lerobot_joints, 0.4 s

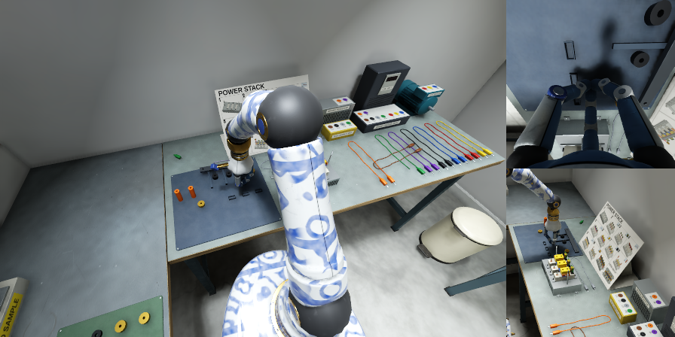R joints -9 30 2 106 -1 44 36, 505 80 44, 0 0 -100, 90 -43 0, 0, tips 0 -7 147, 7 4 147, -6 4 147. Torso joints 522. Base. Camera 16 135 690, 64 -13 -76, -20 -98 0
{"j1.pos": -8.5, "j2.pos": 30.0, "j3.pos": 2.0, "j4.pos": 106.0, "j5.pos": -1.3, "j6.pos": 43.9, "j7.pos": 36.5, "grip.pos": 0, "thumb_x.pos": 0.0, "thumb_y.pos": -7.3, "thumb_z.pos": 147.0, "index_x.pos": 7.0, "index_y.pos": 3.9, "index_z.pos": 146.9, "middle_x.pos": -5.9, "middle_y.pos": 4.0, "middle_z.pos": 147.4, "t1.pos": 522.5, "forward.pos": 0.0, "left.pos": 0.0, "turn_left.pos": 0.0}

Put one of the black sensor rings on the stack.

{"j1.pos": -7.9, "j2.pos": 32.4, "j3.pos": 2.2, "j4.pos": 105.8, "j5.pos": -1.0, "j6.pos": 41.5, "j7.pos": 35.4, "grip.pos": 0, "thumb_x.pos": 0.0, "thumb_y.pos": -3.2, "thumb_z.pos": 145.0, "index_x.pos": 1.5, "index_y.pos": 0.5, "index_z.pos": 143.6, "middle_x.pos": 0.2, "middle_y.pos": 0.8, "middle_z.pos": 143.7, "t1.pos": 522.5, "forward.pos": -0.1, "left.pos": 0.0, "turn_left.pos": 0.0}
